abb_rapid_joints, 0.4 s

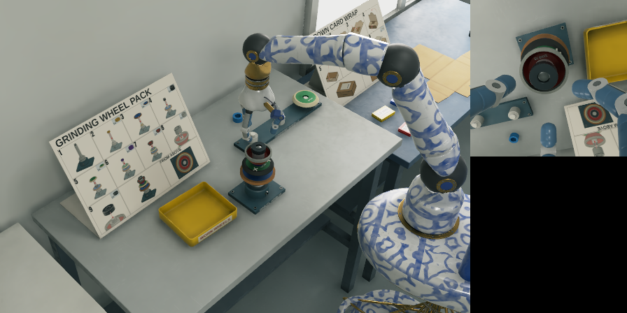R joints -16 24 -18 81 7 77 -24, 546 24 1095, 0 0 -100, 93 36 0, 61, tips 0 -45 147, 31 18 147, -31 18 147. Torso joints 532. Base. Camera 155 1184 2140, 26 -68 -68, -93 -36 0
MoveAbsJ [-15.8,23.6,-18.2,81.2,7.5,76.6,-23.8], vmax, fine, tool0;
g_MoveTo 61.4;
Set_thumb [0.0,-45.5,146.8];
Set_index [30.6,17.6,146.9];
Set_middle [-30.6,17.6,146.9];
Set_torso [531.8];
Set_base [0.0,0.0,0.0];

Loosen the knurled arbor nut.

MoveAbsJ [-16.7,24.4,-19.4,82.1,8.4,74.8,-15.6], vmax, fine, tool0;
g_MoveTo 28.7;
Set_thumb [0.0,-25.8,142.8];
Set_index [11.1,6.7,139.9];
Set_middle [-11.1,6.7,139.9];
Set_base [0.2,0.2,0.0];
